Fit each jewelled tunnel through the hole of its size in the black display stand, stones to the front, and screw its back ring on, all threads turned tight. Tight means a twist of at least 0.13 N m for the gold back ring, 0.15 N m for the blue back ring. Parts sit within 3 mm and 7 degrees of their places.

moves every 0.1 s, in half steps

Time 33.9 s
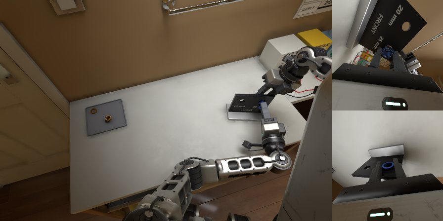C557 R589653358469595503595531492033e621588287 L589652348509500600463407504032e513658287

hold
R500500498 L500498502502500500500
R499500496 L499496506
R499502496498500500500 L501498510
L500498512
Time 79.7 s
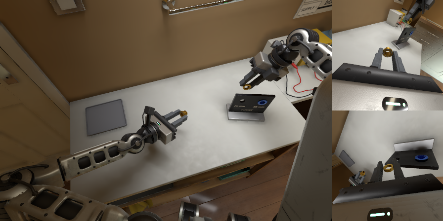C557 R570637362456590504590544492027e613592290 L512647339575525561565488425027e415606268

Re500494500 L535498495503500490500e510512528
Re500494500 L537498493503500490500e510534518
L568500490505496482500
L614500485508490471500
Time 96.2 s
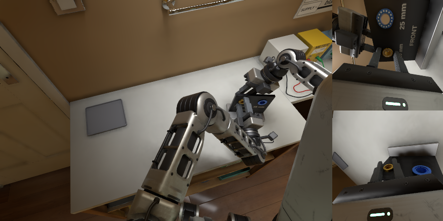C557 R570653361456590504589544493027e616599290 L570651354508499600471596503035e517601313

hold
hold
L502500500495502467500
L502502500492502418500
L500502500490500389500
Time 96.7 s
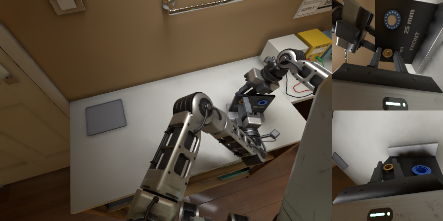C557 R570653361456590504589544493027e616599290 L571652354509500600500600500035e513604314

R500500500 L500500500489500383500
L500500500489500381500
L500500500489500381500
L500500500491500383500
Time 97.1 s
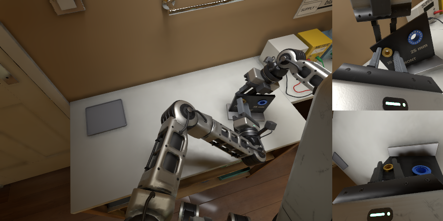C557 R570653361456590504589544493027e616599290 L571652355509501600578562493035e505617316

L500500500491500383500
L500500500491500381500e475552490
L500500500489500381500
L502500500489500383500
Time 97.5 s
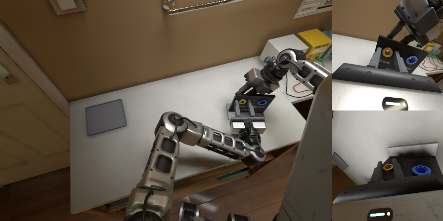C557 R570653361456590504589544493027e616599290 L571652354509500600597478492035e499629314

L500500500491500383500
L500500500491500381500e483550479
L500500500489500381500
L500500500489500383500
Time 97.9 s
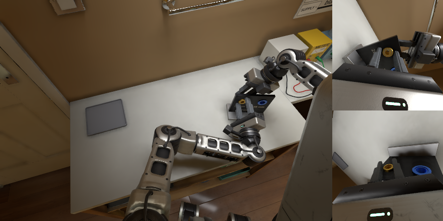C557 R570653361456590504589544492027e616599290 L571652354509500600544410496035e495641309

L498500500489500383500e490544472
L498500500493500400500
L500500500495500426500
L502500498497500455500
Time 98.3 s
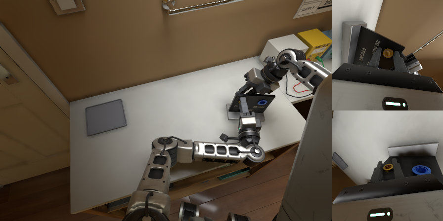C557 R570653361456590504589544493027e616599290 L571652355509500600472404502035e494649303

L502500498497500477465
L500500500499500492500
hold
hold
hold
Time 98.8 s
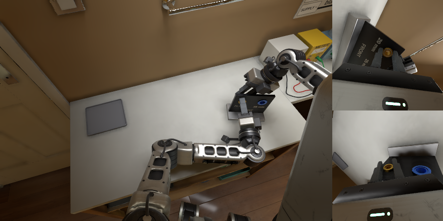C557 R570653361456590504589544493027e616599290 L571651354509500600462408503027e494650302

L500502500502500529500
L502502500505500574500e502468525
L502502500509500604500
L500500500510502613500
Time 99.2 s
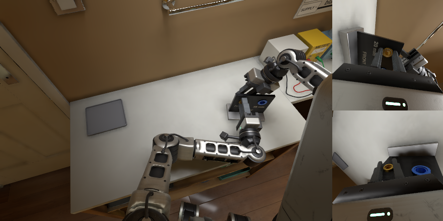C557 R570653361456590504589544492027e616599290 L571652354508499600508400499027e495645306

L500500500508502612500e508452527
L500500500510500611500
L502502500510500611500
L502502500510500613500e517450521
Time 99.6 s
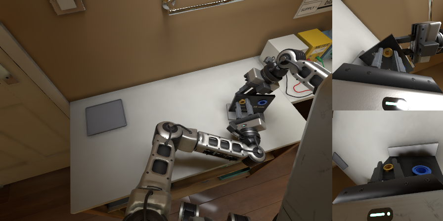C557 R570653361456590504589544493027e616599290 L571652354509500600580440493027e497635312

L500500500510500613500
L502500500510502613500
L502500500510502611500e524444514
L502500500510502611500
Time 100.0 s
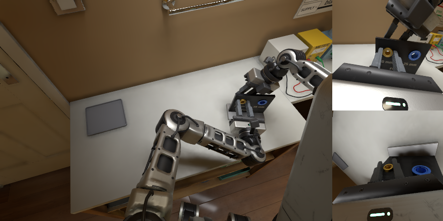C557 R570653361456590504589544492027e616599290 L571652354508500600598521492027e502623315

L502500500510502613500
L502500500510502613500
L502500500510502611500
L502502500508500610500
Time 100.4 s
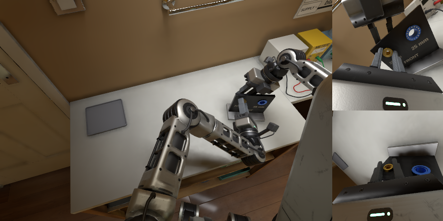C557 R570653361456590504589544492027e616599290 L571651355509499600549587497027e508612316

L502502498508500612500
Re500500502 L502502498508502612500e541444486
L502502500506502582500
L502502500503500537500
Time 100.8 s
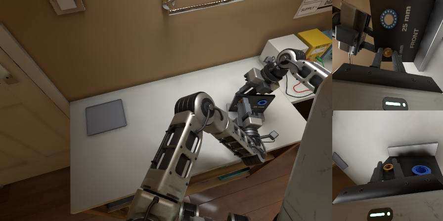C557 R570653361456590504589544493027e616599290 L571651355509499600475597503027e516601313

L502502500499500508500
hold
L502502498498502498510
L502502498498500498508
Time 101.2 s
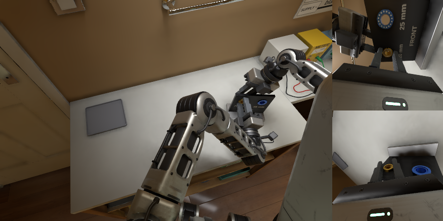C557 R570653361456590504589544493027e616599290 L571652354509500600471596503038e516601313

L500500500
L500500500496500471500
L500500500494502430500
L500500500492500404500
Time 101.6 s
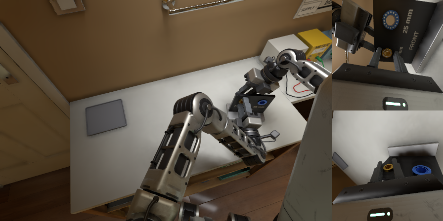C557 R570653361456590504589544493027e616599290 L571652354509500600496600500035e514604314

L500500500491500396500
L500500500492500394500
L500500500492500394500
L500500500491500396500
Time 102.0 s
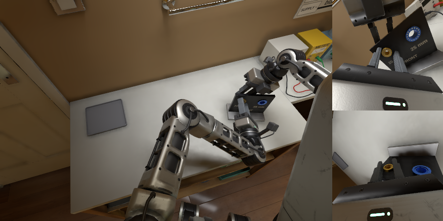C557 R570653361456590504589544493027e616599290 L571652354509500600569572494035e506615316

L500500500491500396500
L500500500491502396500
L500500500491502396500e477544493
L500500500491500396500
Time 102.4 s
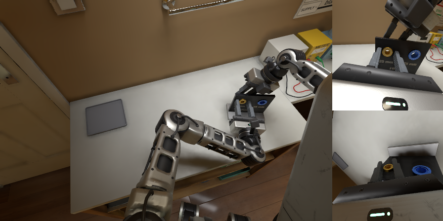C557 R570653361456590504589544492027e616599290 L571652354509500600600501491035e500626315

L500500500491500396500
L498500500491500396500
L500500500491500396500e485544482
L502500500489500395500
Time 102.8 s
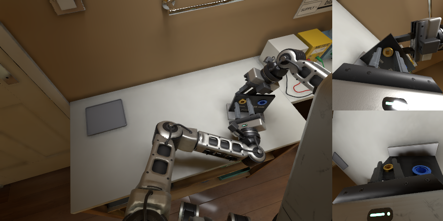C557 R570653361456590504589544492027e616599290 L571652354509500600570429494035e496637311

L500500500491500396500
L498500500491500396500e491542476
L500500500491500396500
L500498500491500408500
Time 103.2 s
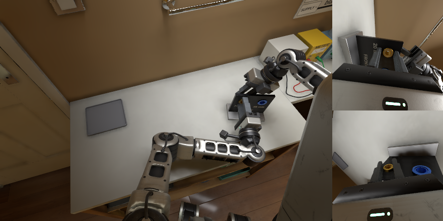C557 R570653361456590504589544492027e616599290 L571652355509500600499400500035e494646305

L500500500494500430500
L500500498496500457500e499512492
L500500498499500478465
L500500500499500492500
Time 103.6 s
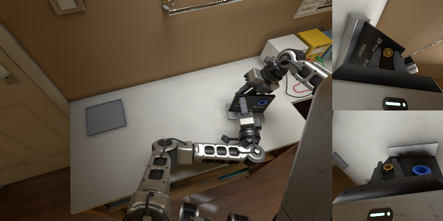C557 R570653361456590504589544493027e616600290 L571651354509500600463407503027e494650303

hold
L500502500500500500500
hold
L502502500502500531500
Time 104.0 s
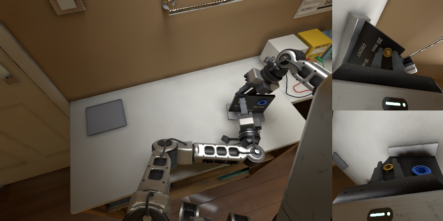C557 R570653361456590504589544493027e616600290 L571651354509500600462408503027e494650303

L502502500505500576500
L500500500509500602500e504458529
L500500500510502611500
L500500500510500613500
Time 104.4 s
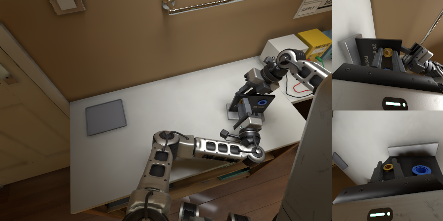C557 R570653361456590504589544493027e616599290 L571651354509500600528404497027e495642308

L500502500510500613500e512452526
L502502500510500613500
L502500500510500613500
L500500500510500611500e519446519
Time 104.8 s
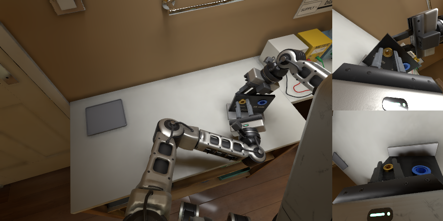C557 R570653361456590504589544493027e616599290 L571652354509500600591459492027e498632313

L500500500510500611500
L502500500510500613500
L502500500510502613500
L502500500508502610500
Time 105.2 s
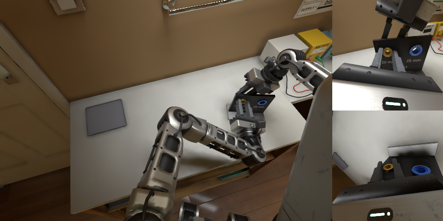C557 R570653361456590504589544492027e616599290 L571651354508499600591541493027e503621316

L502502500508500610500e532442503
L502502500510500613500
L502502500510502613500
L502502500508502612500
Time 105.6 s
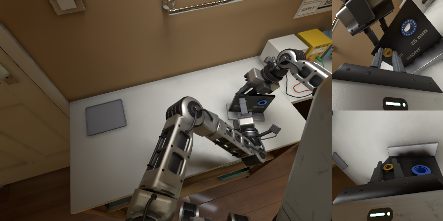C557 R570653361456590504590544492027e616600290 L571651354508499600529596498027e510609315

L502502500508500612500
L500502500506500582500
L500502500501500536500
hold
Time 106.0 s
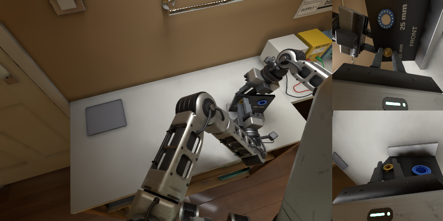C557 R570653361456590504589544493027e616600290 L571651354509499600472596503027e516601313

L502502500
L502502500498502498510
L502502500498502498508
hold
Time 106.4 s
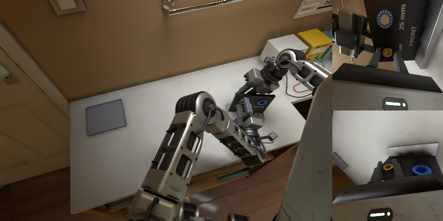C557 R570653361456590504589544493027e616600290 L571652354509500600471596503035e516601313

hold
hold
L500500500498500471500
L500500500494500430500
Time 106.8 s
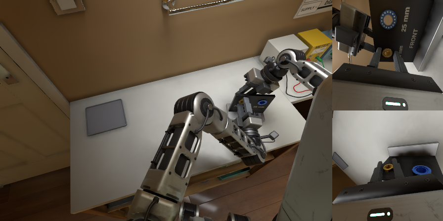C557 R570653361456590504589544493027e616600290 L571652354509500600487599501035e515602314

L500500500492500404500
L500500500491500396500
L500500500489500395500
L500500500489500395500
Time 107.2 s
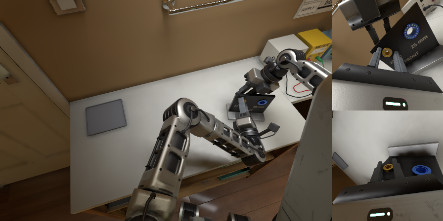C557 R570653361456590504589544492027e616600290 L571652354509501600561579494035e507612316

L500500500491500396500
L500500500491500396500e474548496
L500500500491500396500
L500500500491500396500
